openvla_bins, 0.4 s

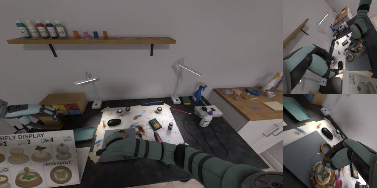R -142 291 605, -3 79 61, -18 -60 78, 10, tips 13 26 105, 18 49 106, 3 50 105. L -355 109 387, 11 72 69, -74 53 -42, 30, tips 13 -18 105, 18 -61 105, 4 -60 105. Base. Camera 711, 2 -80 -61

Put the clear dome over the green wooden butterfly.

163 132 138 128 128 128 0 128 128 128 128 128 128 128 128 128 128 128 128 128 128 128 94 128 128 128 128 128 128 128 128 128 128 128 128
